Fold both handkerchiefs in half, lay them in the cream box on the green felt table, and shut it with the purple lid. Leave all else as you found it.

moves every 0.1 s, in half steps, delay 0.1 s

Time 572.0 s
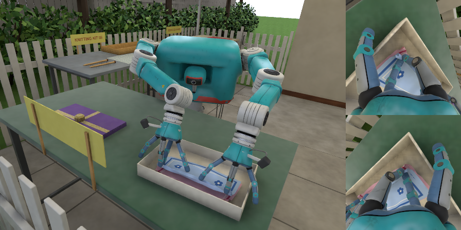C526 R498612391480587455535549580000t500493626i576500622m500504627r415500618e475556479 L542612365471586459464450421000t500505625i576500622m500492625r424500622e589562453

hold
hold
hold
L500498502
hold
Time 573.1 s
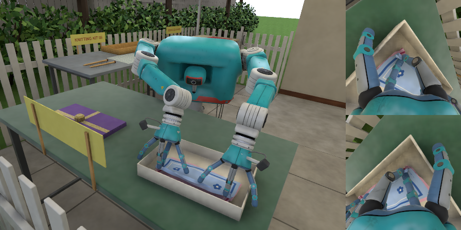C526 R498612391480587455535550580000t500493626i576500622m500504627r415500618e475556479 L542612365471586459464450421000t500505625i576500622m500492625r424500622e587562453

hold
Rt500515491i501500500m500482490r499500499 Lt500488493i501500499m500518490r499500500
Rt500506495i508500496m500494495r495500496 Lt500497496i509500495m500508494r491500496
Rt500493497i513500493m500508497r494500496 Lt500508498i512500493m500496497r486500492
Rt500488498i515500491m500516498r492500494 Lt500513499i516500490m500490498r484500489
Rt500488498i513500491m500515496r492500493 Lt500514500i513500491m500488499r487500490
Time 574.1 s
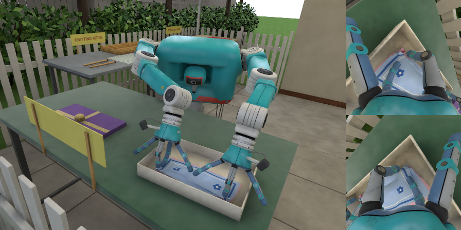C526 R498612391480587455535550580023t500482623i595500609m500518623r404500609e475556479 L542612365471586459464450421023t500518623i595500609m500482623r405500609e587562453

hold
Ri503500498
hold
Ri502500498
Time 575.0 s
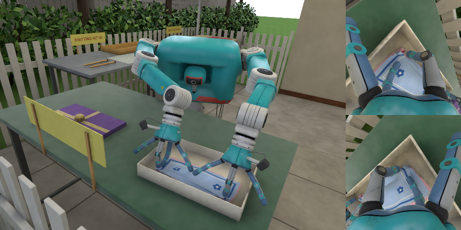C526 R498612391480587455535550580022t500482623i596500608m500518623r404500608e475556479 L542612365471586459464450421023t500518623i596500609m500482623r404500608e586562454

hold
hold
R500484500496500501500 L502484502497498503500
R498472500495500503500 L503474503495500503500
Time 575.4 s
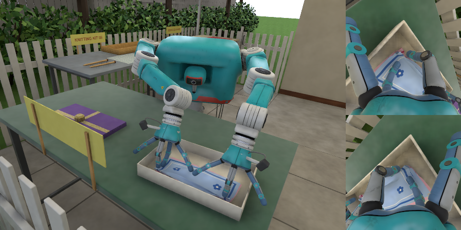C526 R497611391480586454535551579022t500482623i596500608m500518623r404500608e475555479 L542611364471586458465449421023t500518623i596500609m500482623r404500608e588562453

R500458502 L506462507497500503500
R501450506498500500500 L502452508
R505446511 L505446511500500500500
R510448518503500497500 L508446519503500497500
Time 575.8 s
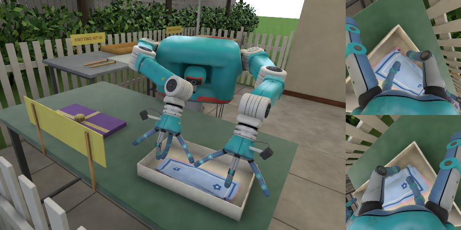C526 R498602391479585452534552578022t500482623i596500608m500518623r404500608e472549479 L543602366470585456466448422023t500518623i596500609m500482623r404500608e596558452

R516450525515500493500 L516450525513500493500
R518456535524500487500 L520456533522500487500
R521462538525500484500 L521460538525500484500
R521464538526500486500 L521464540525500484500
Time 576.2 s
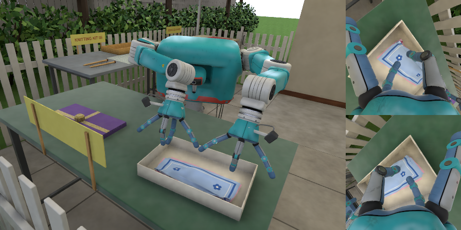C526 R502593398486593465538538585022t500482623i596500608m500518623r404500608e472544480 L547593373477592468462462416023t500518623i596500609m500482623r404500608e596550452

R520472533520500489500 L518474533520500489500
R513482522513500493500 L511482522515500493500
R507490511507500496500 L505490513
R501494506 L501492506
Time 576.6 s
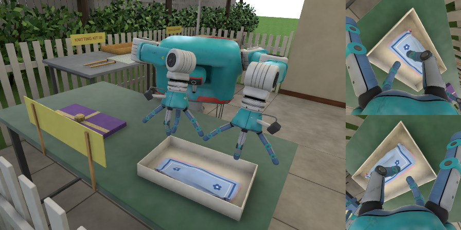C526 R505589403492597476539526588022t500482623i596500608m500518623r404500608e474543480 L549589378483596479460474412023t500518623i596500609m500482623r404500608e592547452

hold
hold
hold
hold
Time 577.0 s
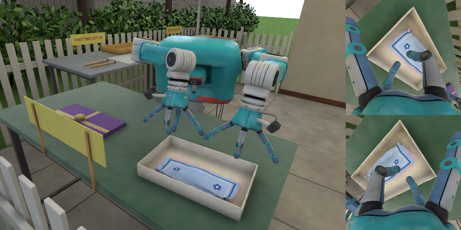C526 R505589403492597476539525588022t500482623i596500608m500518623r404500608e474542480 L550589378483596479460474412023t500518623i596500609m500482623r404500608e593547452

hold
Rt500492503i497500503m500507503r503500503
Rt500475505i489500508m500525505r510500508
Rt500460503i482500512m500543502r518500512
Rt500456497i480500511m500546497r520500512
Ri486500507m500534495r515500508
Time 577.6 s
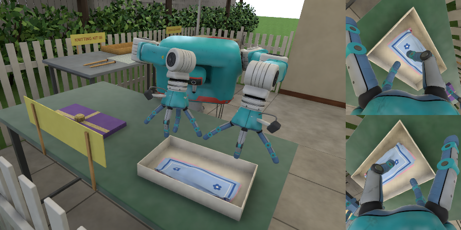C526 R505589403492597476539525588082t500452628i584500617m500547628r416500617e474542480 L549589378483596479460474412023t500518623i596500609m500482623r404500608e593547452

Rt500483496i492500504
Rm500507498
hold
hold
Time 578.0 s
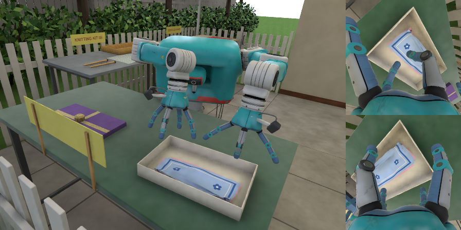C526 R505589403492597476539525588126t500428623i573500623m500572624r427500623e474542480 L549589378483596479460474412023t500518623i596500609m500482623r404500608e593547452

R481498515502500500500t500505500i495500501m500496500r505500501e464490502 L502496508502500498500
R459498528t500512500i488500500m500488500r513500500e425480504 L503496512503500497500
R434498543503500497500i488500500 L502494516503500497500
R420500555507500496500t500509499i490500499m500490499r510500499 L503492522505500495500
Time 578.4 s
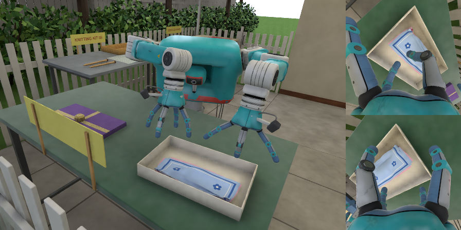C526 R499589407492597477539524589115t500436624i565500624m500564624r436500624e460539481 L550589379484597481460476412023t500518623i596500609m500482623r404500608e594547452

R412498557507500496500t500506499i490500499m500490499r511500499 L505490521507500494500
R407500560507500496500t500506500i489500500m500489500r512500500 L503490524507500494500
R407500562510500498500t500505500i488500500m500488500r513500500 L503492524505500495500
R411500559510500498500t500506500i488500500m500488500r513500500e412494548 L503492524505500495500
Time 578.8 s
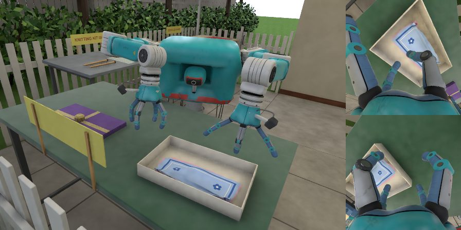C526 R479590419495598482540519590094t500444623i552500623m500552623r449500623e436539488 L550587384488598485459482411023t500518623i596500609m500482623r404500608e596546452

R411498559507500496500t500507500i488500500m500489500r512500500 L505492523507500496500
R409500559507500496500t500508500i488500500m500488500r512500500 L503490522507500496500
R409500559510500498500t500509500i495500500m500495500r505500500 L503492522507498494500
R409498559510500498500t500509500i495500500m500495500r505500500 L503492522507500494500
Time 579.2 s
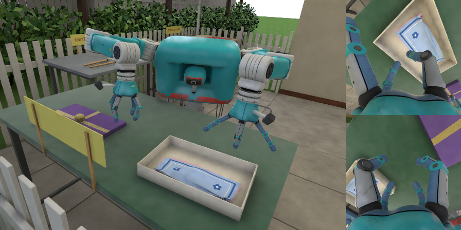C526 R458590432497599487540513591072t500453623i538500623m500539623r463500623e418538501 L551586389492599490458488410023t500518623i596500609m500482623r404500608e598545452

R411498559508500498500t500512500i496500500m500496500e443494564 L503492524505500495500
R409500559508500498500t500503500i493500499m500492499r507500499 L503492524505500495500
R411498559507500496500t500512497i479500494m500478494r520500494 L503492524507500494500
R408500557507500496500t500503500i497500500m500497500r502500500 L503490522507500496500
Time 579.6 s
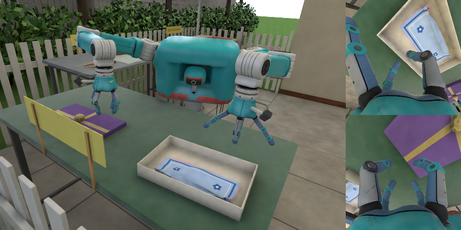C526 R438591444498600493541507591056t500463623i533500623m500532623r468500622e405538515 L552585394496600494458493409023t500518623i596500609m500482623r404500608e599544452

R409502559510500498500t500513497i488500496m500488496r511500496 L503490522507500494500
R411506559510500498500t500498502i510500503m500510503r490500503 L505492523507500494500
R418520553t500497501m500509502e474500559 L504492526
R427534547 L504492526
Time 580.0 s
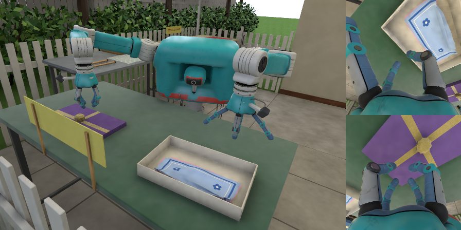C526 R418593456501600499541500591042t500470622i526500622m500526622r474500621e398538529 L553584398500600500458500409023t500518623i596500609m500482623r404500608e601543452

R448532534 L505494521
R468526522 L503494514
R484514512 L500496508
R495504505
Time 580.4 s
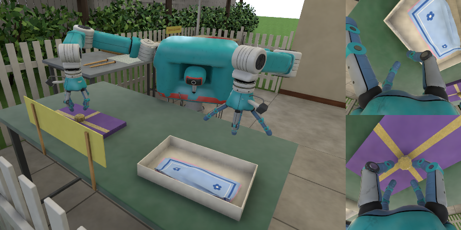C526 R408600462500600500541500591053t500466623i533500624m500533623r467500623e396540535 L553583402500600500458500409023t500518623i596500609m500482623r404500608e604543452

R499500504 L501496504
hold
R500496502
hold
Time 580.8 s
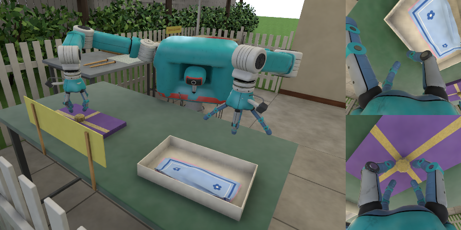C526 R407600463500600500541500591054t500466623i534500624m500533623r467500623e396540535 L553583402500600500458500409023t500518623i596500609m500482623r404500608e605543452

R500498500
R500514500
R502532502
R502538502
R500534502
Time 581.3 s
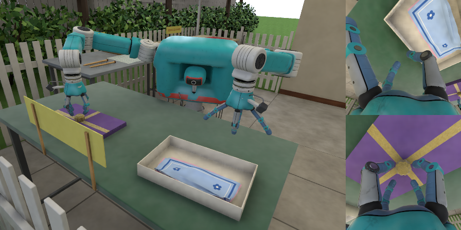C526 R407606463500600500541500591054t500466623i534500624m500533623r467500623e395542534 L553583402500600500458500409023t500518623i596500609m500482623r404500608e605543452

R500530502
R500528502
R502514500
R500502502
